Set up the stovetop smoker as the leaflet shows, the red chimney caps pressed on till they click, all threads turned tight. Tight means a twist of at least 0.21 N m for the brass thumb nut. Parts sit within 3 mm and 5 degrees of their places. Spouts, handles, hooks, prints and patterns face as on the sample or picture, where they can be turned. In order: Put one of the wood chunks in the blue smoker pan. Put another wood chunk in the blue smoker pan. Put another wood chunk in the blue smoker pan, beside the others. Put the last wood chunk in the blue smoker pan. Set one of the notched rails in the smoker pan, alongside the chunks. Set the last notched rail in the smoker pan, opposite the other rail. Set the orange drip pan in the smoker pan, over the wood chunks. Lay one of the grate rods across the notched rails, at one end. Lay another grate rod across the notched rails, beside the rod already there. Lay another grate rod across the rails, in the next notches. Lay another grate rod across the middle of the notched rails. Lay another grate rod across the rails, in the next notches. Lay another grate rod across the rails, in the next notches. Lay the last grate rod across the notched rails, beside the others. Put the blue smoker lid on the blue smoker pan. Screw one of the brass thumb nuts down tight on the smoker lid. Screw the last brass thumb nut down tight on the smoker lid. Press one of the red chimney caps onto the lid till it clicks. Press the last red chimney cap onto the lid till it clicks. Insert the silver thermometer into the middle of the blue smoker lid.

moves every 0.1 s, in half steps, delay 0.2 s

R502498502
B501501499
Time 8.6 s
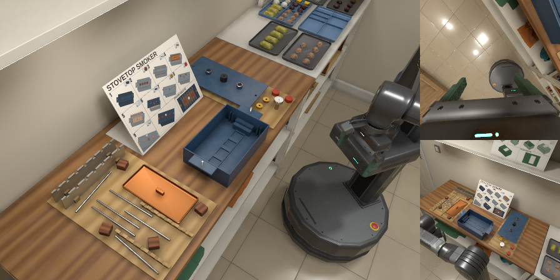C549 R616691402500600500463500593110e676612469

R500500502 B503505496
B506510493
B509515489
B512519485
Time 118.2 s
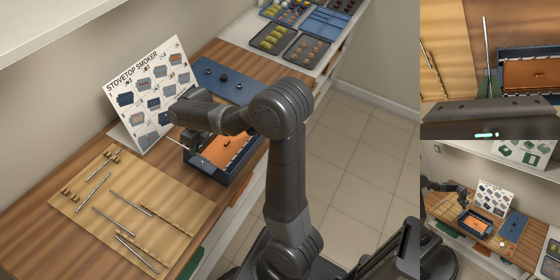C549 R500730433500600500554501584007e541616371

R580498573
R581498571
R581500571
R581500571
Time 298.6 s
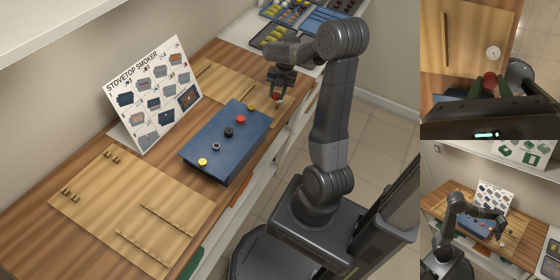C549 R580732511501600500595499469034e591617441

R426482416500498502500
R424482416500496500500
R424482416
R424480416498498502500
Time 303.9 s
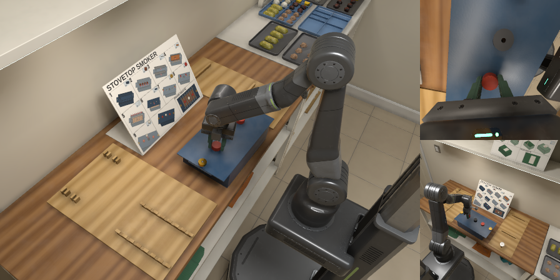C549 R520737445500600500597501476034e575613410

R502496500
hold
hold
hold
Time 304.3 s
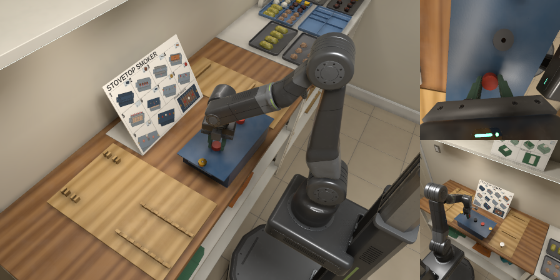C549 R520737445500600500597500476034e575613410

R502494498500500500511
hold
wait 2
R500490500
R500474500
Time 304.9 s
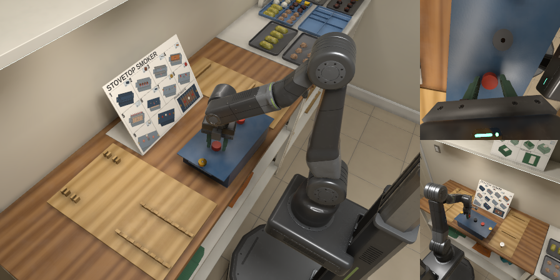C549 R520736445500600500597500476045e576613410

R512462513500498500513
R532458534
R551466556500498500500
R564484571500496500500
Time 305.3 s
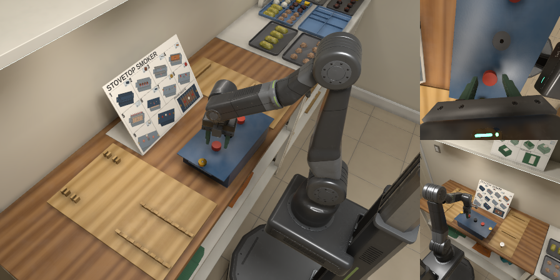C549 R520733446500600500597500476055e579612409

R570498581
R574504584500496500500
R574506584
R574506582500496498500
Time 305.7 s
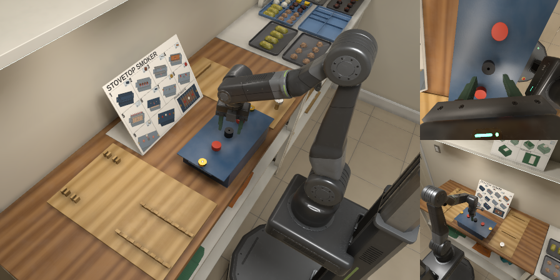C549 R533727461499600500598501478058e586611412

R574506582
R574506584502496498500
R574506584
R574506584500496498500
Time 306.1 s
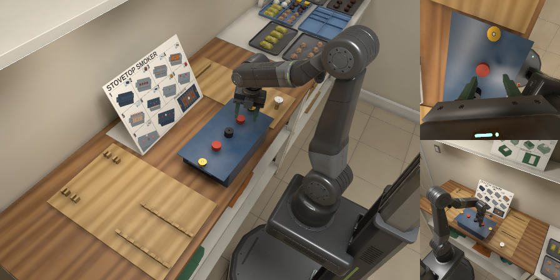C549 R549728478499600499598500481058e587611418

R574504584
R574506584502496498500
R572506583
R572506583500496500500
